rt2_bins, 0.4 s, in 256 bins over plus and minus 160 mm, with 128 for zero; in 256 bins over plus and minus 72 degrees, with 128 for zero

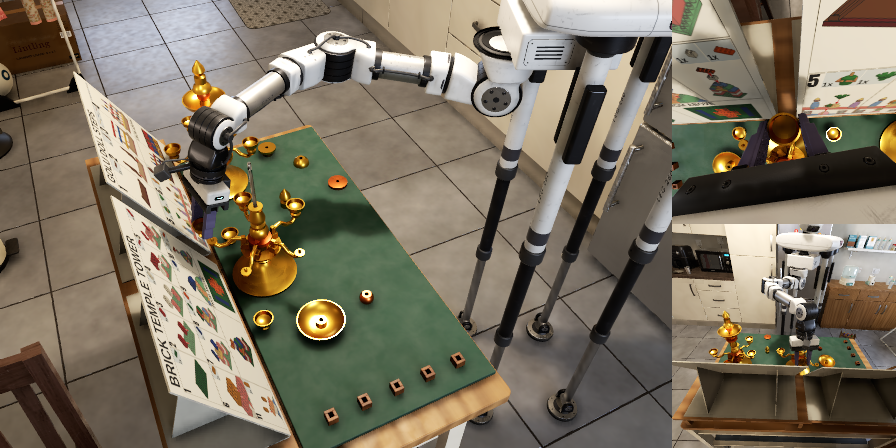R 862 285 210, 22 15 -97, 57 -82 0, 40. Base. Camera 577 1129 1058, 1 -71 -71, -100 -1 -1

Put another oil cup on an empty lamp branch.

0 126 110 103 128 128 131 253 128 128 128
